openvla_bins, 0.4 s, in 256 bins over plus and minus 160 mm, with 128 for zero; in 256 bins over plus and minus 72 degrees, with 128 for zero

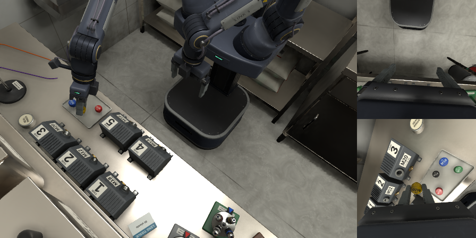R -327 -36 835, -30 72 63, 0 -65 76, 29. L 32 -121 848, -8 49 87, 76 59 -26, 110. Camera 840, 8 -49 -87

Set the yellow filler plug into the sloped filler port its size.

121 144 110 146 56 92 2 128 128 128 128 128 128 255
